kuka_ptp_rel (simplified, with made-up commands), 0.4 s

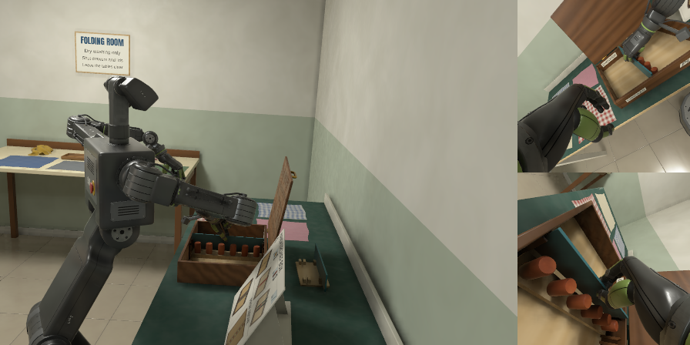R joints 72 11 -104 100 16 -58 48, 468 100 86, 45 -11 -89, 48 86 13, 0, tips 15 38 124, 24 52 126, 6 53 125, -10 43 56, -22 41 51. L joints 57 109 -62 127 106 -46 -16, 333 378 249, -1 -1 -100, -85 52 0, 30, tips 15 -25 125, 23 -69 126, 6 -70 126, -10 -41 66, -21 -39 60. Torso joints 473. Base. Camera -302 -1457 777, 49 84 -23, 87 -49 6

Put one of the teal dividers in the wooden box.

R: PTP_REL {A1 -0.41, A2 -0.39, A3 -1.16, A4 -0.99, A5 -1.11, A6 0.81, A7 1.18}
L: PTP_REL {A1 0.03, A2 0.01, A3 0.07, A4 0.00, A5 0.04, A6 -0.08, A7 0.02}
L: GRIP(30.3)
